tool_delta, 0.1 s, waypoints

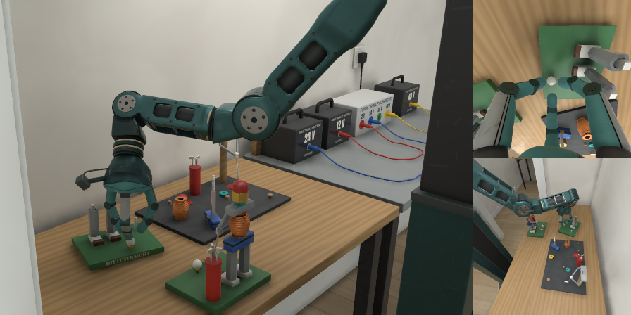R -205 542 1055, 0 100 0, -1 0 100, 25, tips 0 -21 152, 18 10 153, -18 11 153. Camera 606, 1 34 94, 100 -2 0

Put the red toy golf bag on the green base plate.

R493518465500500509499t500500500i499500500m500500500
